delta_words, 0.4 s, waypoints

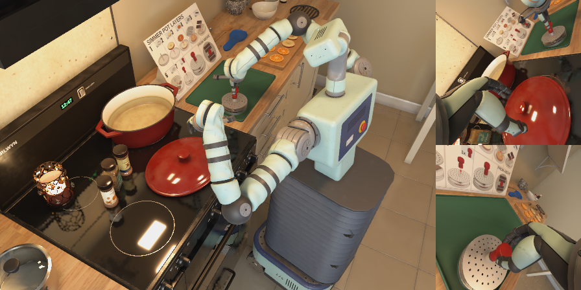R 79 985 1299, 0 100 1, 19 -1 98, 24, tips 13 21 104, 20 57 105, 5 58 105. L -60 891 910, 0 100 0, 54 0 -84, 62, tips 13 -2 104, 20 -77 106, 5 -76 105. Base. Camera 1996, 0 71 70, 100 -1 0

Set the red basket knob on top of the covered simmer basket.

R away 1 ccw 18 open 5t500497500i500503500m500502500 L away 2t501501501i500500500m500500500 B500500500
